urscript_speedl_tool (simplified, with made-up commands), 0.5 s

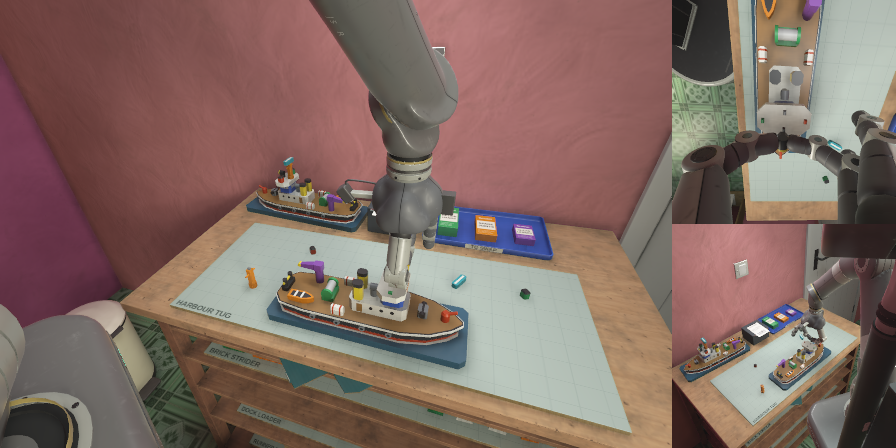R 91 365 429, 2 100 3, 34 -3 94, 8, tips 0 -18 158, 30 97 176, 0 13 160, -30 95 176. Base. Camera 505, -3 53 85, 100 5 0

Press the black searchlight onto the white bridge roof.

speedl(in_tool([0.001, 0.000, 0.015, 0.00, 0.00, -0.01]), a=5)
rq_move(255)
set_thumb([0.000, 0.000, 0.000])
set_index([0.000, 0.000, 0.000])
set_middle([0.000, 0.000, 0.000])
set_ring([0.000, 0.000, 0.000])
set_base([0.000, 0.000, 0.000])
